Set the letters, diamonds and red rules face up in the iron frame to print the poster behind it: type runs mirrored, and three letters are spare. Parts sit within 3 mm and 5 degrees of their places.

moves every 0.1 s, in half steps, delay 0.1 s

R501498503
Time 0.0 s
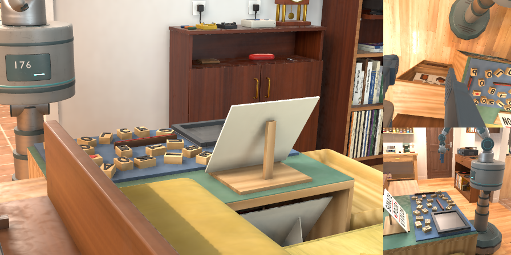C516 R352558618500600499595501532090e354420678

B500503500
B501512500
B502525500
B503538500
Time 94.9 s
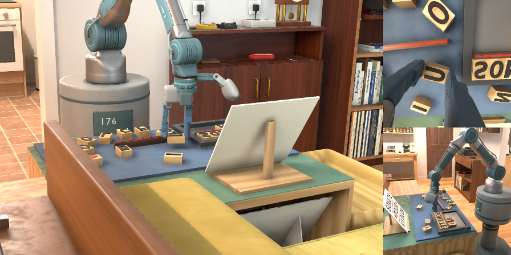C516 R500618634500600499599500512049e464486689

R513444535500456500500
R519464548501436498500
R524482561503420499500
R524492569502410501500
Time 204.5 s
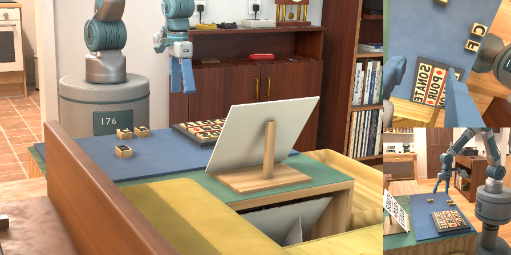C516 R494589654500600499456501590080e450466715

done
